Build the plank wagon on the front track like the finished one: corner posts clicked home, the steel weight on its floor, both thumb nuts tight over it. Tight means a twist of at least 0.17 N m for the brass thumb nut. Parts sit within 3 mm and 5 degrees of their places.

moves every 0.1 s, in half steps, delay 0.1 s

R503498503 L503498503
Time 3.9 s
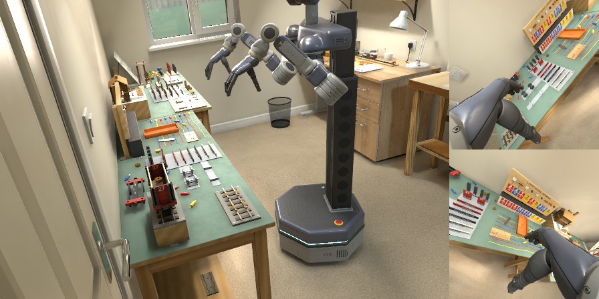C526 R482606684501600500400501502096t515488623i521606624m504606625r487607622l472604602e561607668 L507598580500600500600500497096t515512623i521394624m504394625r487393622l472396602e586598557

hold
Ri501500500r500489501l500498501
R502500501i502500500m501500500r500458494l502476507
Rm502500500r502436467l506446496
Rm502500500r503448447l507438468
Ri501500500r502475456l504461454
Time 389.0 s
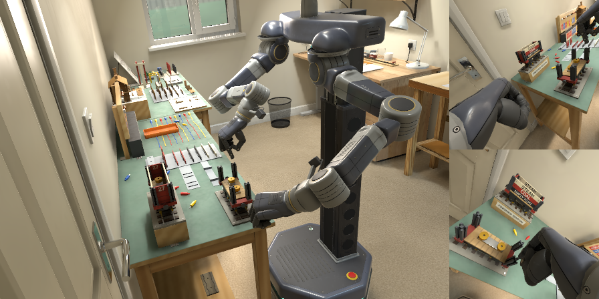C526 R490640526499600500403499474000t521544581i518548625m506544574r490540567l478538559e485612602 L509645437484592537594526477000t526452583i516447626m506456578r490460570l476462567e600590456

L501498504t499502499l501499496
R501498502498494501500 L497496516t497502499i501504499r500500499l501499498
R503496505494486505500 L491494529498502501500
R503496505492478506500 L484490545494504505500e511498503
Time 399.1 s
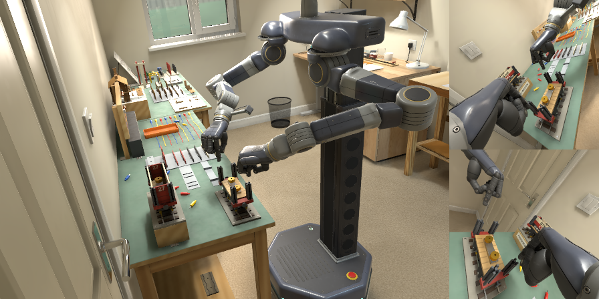C526 R477640524492594467454467418000t521544580i518546624m506544574r490540567l478538559e480608640 L503636480478594525586531461000t521456581i517452625m506456574r490460566l478461560e612587461

R503482503 L516518398509490490500e480506490
R503484503 L514518398509490490500e471502485
R501486502i500501500 L514518398509490490500e462500480
R499490502 L514518406507492490500e461500482
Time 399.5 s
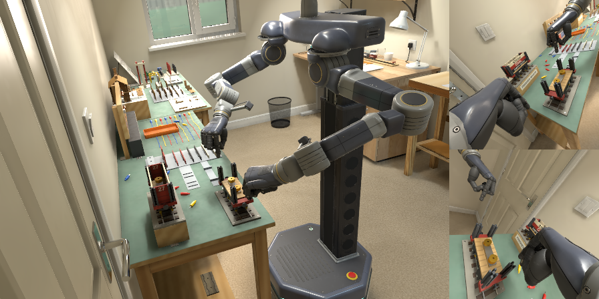C526 R477636524492594467454467418000t521544581i517547624m506544574r490540567l478538559e479606640 L506640457482593532591528469000t521456581i517452625m506456574r490460566l478461560e608589459

R501492502 L512514418507492492500e461504484
R503492503i500502501 L510510440504494493500e465500485
R503494503i500502501 L507506462501496496500e478498491
L505502485501498498500
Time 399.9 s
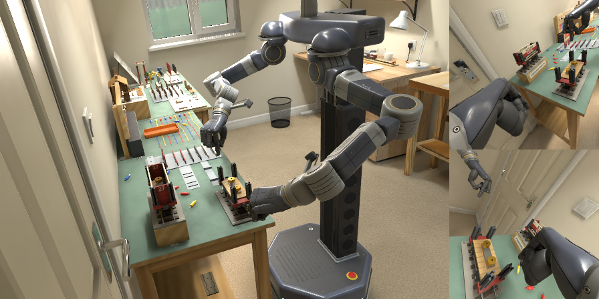C526 R477635523492594467454467418000t521544580i518546624m506544574r490540567l478538559e478605640 L508643439486592537594523476000t521456581i517452625m506456574r490460566l478461560e600589456

L503500497
hold
hold
Ri499501500
Rt499500508i499509503m500500504
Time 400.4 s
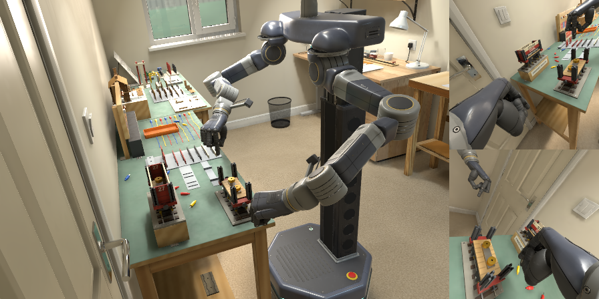C526 R477634523492594467454467418000t521544581i518548625m506544574r490540567l478538559e478604640 L509644436487592537595523477000t521456581i517452625m506456574r490460566l478461560e599589455

Rt498492529i500528505m499505522
Rt495468542i502544503m499523542l501501500
Rt495449534i503549498m500554544
Rt496454516i506533496m501556528
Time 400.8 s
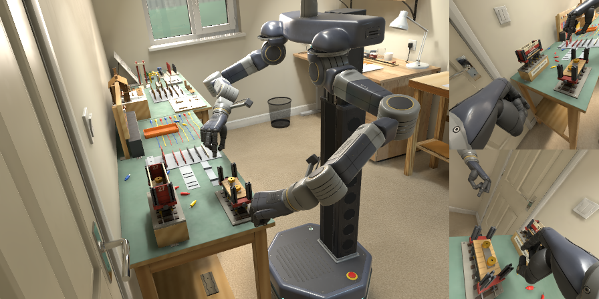C526 R477634523492594467454467418024t518528617i518579629m505555608r490540567l478539559e478604640 L509644436487592537595523477000t521456581i517452625m506456574r490460566l478461560e599589455

Rt498471501i505520496m502538508
Rt500488498m501517500
hold
hold
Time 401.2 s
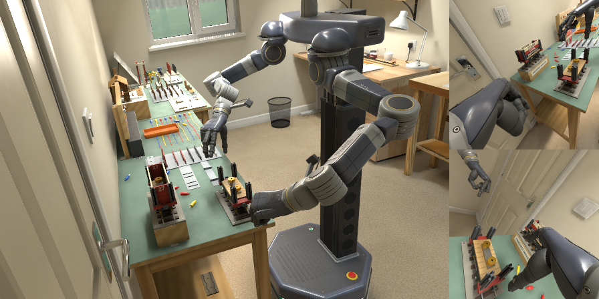C526 R477634523492594467454467418096t515489623i523604625m506604625r490540567l478539559e478604640 L509644436487592537595523477000t521456581i517452625m506456574r490460566l478461560e599589455

hold
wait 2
R498482506t499511501i500494500m500494500
R495466511500502500500t499517501i500488500m500488500e487470502
R483468522502506499500t500516501i500488500m500488500e488470511
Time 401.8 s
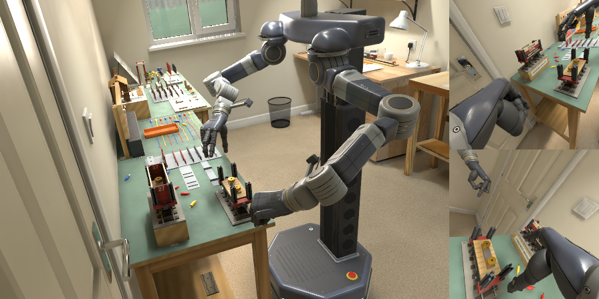C526 R477633524492594467454467418096t515490623i523603625m506605625r490540567l478539559e478604640 L509644436487592537595523477000t521456581i517452625m506456574r490460566l478461560e599589455

R468482536505512497500t500513500i501489500m500488500e498480522
R453500553506518495500t500514500i500487500m500488500e506488535
R443514566506520493500t500514500i500488500m500488500
R436520573508522494500t500513500i500488500m500488500
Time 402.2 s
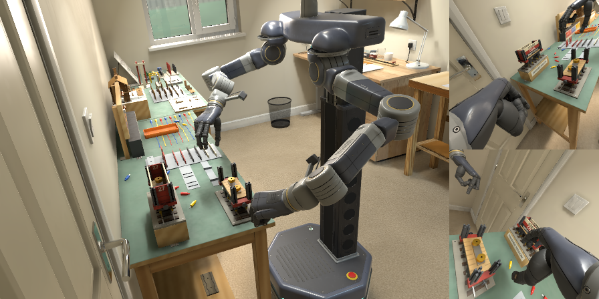C526 R470629531491595470446470421063t515509624i524586625m506589625r490540567l478539559e477599645 L509644436487592537595523477000t521456581i517452625m506456574r490460566l478461560e599589455

R434522574510524495500t500510500i500488500m500488500
R434522574511524493500t500508500i500488500m500488500e514488544
R434522574509522492500t500508500i500488500m500488500e515486542
R432520574508522494500t500507500i500495500m500489500e514488536
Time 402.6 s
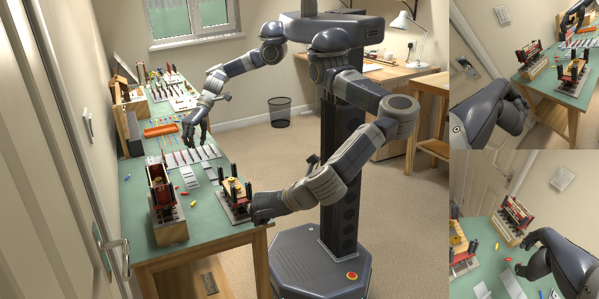C526 R456634547492597478432479430034t515523624i524571625m506574625r490540567l478539559e481598656 L509644436487592537595523477000t521456581i517452625m506456574r490460566l478461560e599589455

R431522576510524495500t500503500i500495500m500495500e514490531
R433522576510524495500t500503500i500498500m500496500e512490524
R434522574508524494500t500503499i500496499m500499499r500501499e510492522
R434520574508524494500t500502500i500499500m500499500e507492517
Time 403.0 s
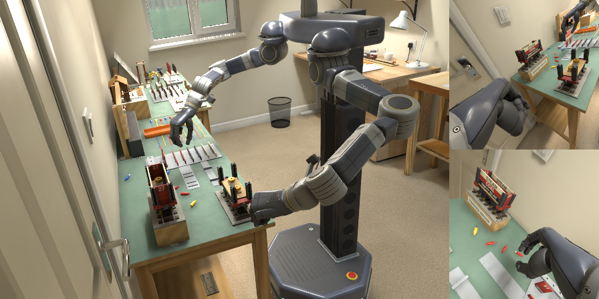C526 R441639564494599486420487442019t515529624i524563626m506564625r490540567l478539559e484596663 L509644436487592537595523477000t521456581i517452625m506456574r490460566l478461560e599589455

R434520574510522495500t500503499i500498499m500498499r500500499e505492512
R432522574510522495500t500498500i500501500m500501500e502492507
R432522574508524494500t500499500m500500501e499492502
R438522569507522496500m500501501e496492499
